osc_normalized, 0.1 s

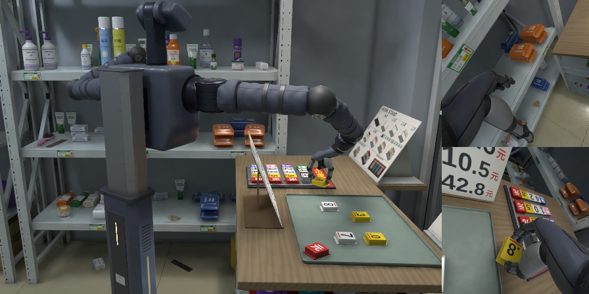R 434 -456 70, 0 0 -100, 7 100 0, 42, tips 14 19 124, 24 76 125, 6 76 125, -10 43 56, -22 42 51. L 384 324 329, 0 0 -100, -100 0 0, 96, tips 15 12 123, 21 -106 124, 4 -106 125, -12 -107 122, -28 -104 102. Base. Camera -928 -968 571, 79 56 -26, 58 -81 0

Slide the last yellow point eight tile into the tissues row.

[0.093, 0.088, -0.001, -0.001, -0.001, 0.191, 0.44, 0.000, 0.000, 0.000, 0.000, 0.000, 0.000, 0.000, 0.000, 0.000, 0.000, 0.000, 0.000, 0.000, 0.000, 0.000, 0.000, 0.000, 0.000, 0.000, 0.000, 0.000, -1.00, 0.000, 0.000, 0.000, 0.000, 0.000, 0.000, 0.000, 0.000, 0.000, 0.000, 0.000, 0.000, 0.000, 0.000, 0.000, 0.000, 0.000, 0.000]
